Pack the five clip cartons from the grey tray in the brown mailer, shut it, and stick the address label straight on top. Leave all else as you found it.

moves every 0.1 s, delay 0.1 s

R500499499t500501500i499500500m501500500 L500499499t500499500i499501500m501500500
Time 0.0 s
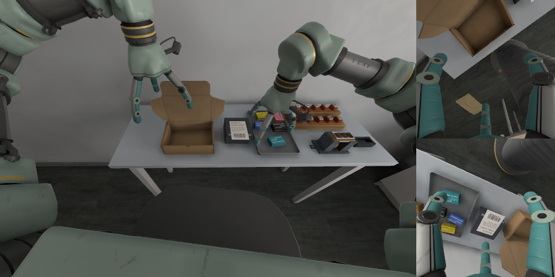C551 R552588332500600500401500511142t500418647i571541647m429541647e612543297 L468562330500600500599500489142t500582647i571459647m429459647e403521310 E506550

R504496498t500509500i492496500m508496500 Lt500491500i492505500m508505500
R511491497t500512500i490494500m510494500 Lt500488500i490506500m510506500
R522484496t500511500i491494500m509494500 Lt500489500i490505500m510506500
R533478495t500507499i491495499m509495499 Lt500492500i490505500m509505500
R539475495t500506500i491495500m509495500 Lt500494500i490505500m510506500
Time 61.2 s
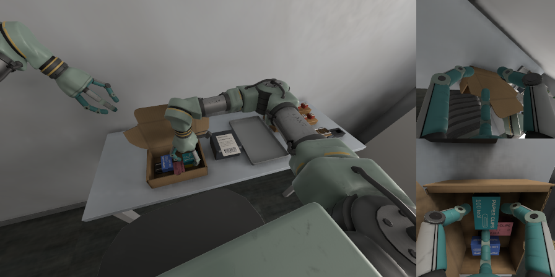C548 R480626331500600500474500403064t500460647i535520646m466520646e549560341 L410579357542589516517475595050t500533647i529484647m472484647e388542278 E480548

hold
R500498499
R500495499
R500485499
R502472499500499500500
R509458496501496502500
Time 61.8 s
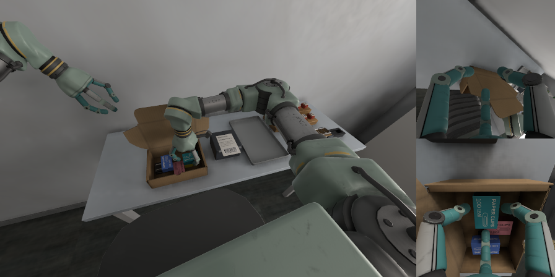C548 R480623331500600500474500403064t500460647i535520646m465520646e549557341 L410579357542589516517475595050t500533647i529484647m472484647e388542278 E480548

R518449493501491504500
R530451489502486506500
R538457488502481508500
R542463491502478509500
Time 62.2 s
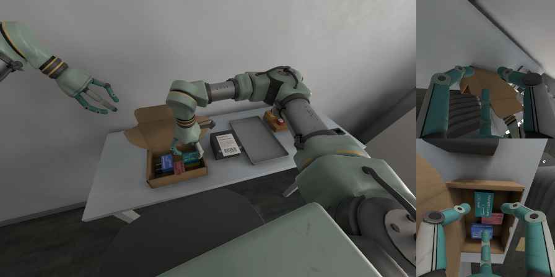C548 R486608329495600501484501401064t500460647i535520646m465520646e560548340 L410579357542589516517475595050t500533647i529484647m472484647e388543278 E480548

R542466496502477509500
R539465503502476509500
R535465510502477509500
R530464519502476509500
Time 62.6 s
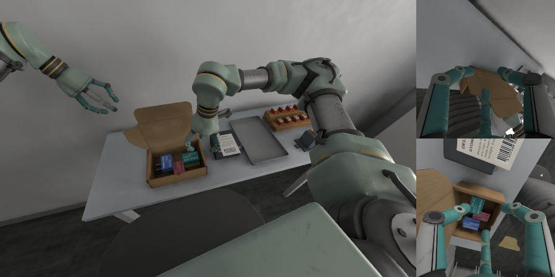C548 R498597329484599501510503401064t500460647i535520646m465520646e579543336 L410578357542589516517475595050t500533647i529484647m472484647e387543279 E480548

R526465527502477509500
R519466535502476509500
R513470541503477510500
R504475544503476510500
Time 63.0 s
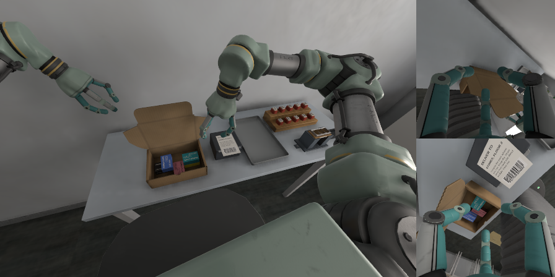C548 R506587336475597498532507406064t500460647i535520646m465520646e589541331 L410578357542589516517475595050t500533647i529484647m472484647e387543279 E480548

R498480546503477510500
R491485547503476509500
R486489548503477509500
R482493547503477509500
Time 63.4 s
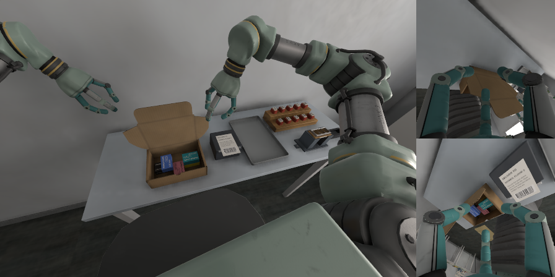C548 R506580351466594493555514417064t500460647i535520646m465520646e590540331 L410578357542589516517475595050t500533647i529484647m472484647e387543279 E480548

R480495545503478509500
R482497537503482508500
R485498528502486506500
R491499516
